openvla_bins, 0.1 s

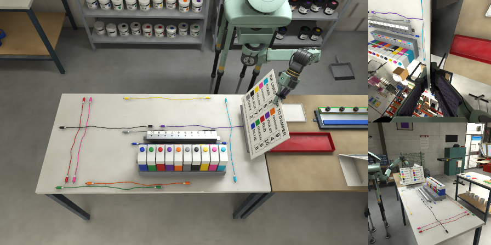R 480 -110 1377, -36 83 43, 91 20 37, 4. Base. Camera 1434, 3 -51 -86

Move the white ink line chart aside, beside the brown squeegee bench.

128 141 120 128 128 128 0 128 128 128
